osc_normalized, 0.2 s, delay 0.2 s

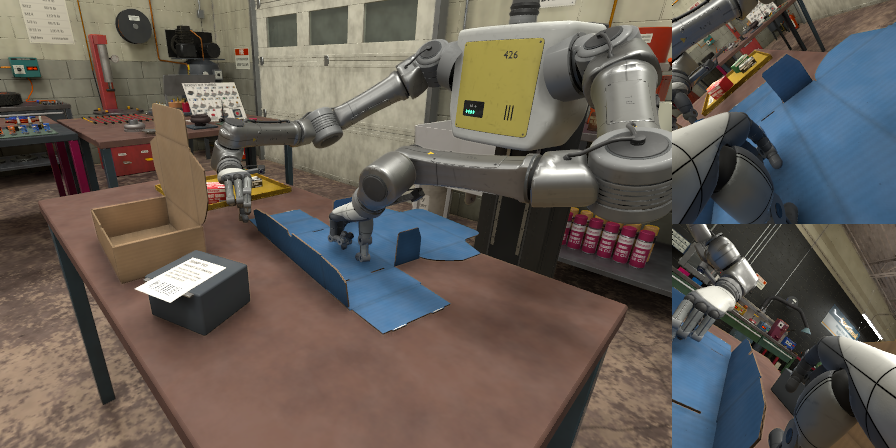R 720 -157 64, 13 61 -79, 17 77 62, 28, tips 15 20 123, 17 81 124, 6 47 80, -11 43 72. L 554 24 5, 1 -5 -100, -1 100 -5, 27, tips 15 -21 120, 17 -81 123, 6 -47 80, -11 -44 72. Base. Camera 989 639 383, -50 -78 -38, -84 54 1

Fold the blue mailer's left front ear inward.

[-0.190, 0.017, 0.006, 0.000, 0.000, 0.000, 0.46, 0.000, 0.000, 0.000, 0.000, 0.000, 0.000, 0.000, 0.000, 0.000, 0.000, 0.000, 0.000, -0.003, -0.002, 0.002, 0.000, 0.000, 0.000, 0.46, 0.000, 0.000, 0.000, 0.000, 0.000, 0.000, 0.000, 0.000, 0.000, 0.000, 0.000, 0.000, 0.000, 0.000, 0.000]
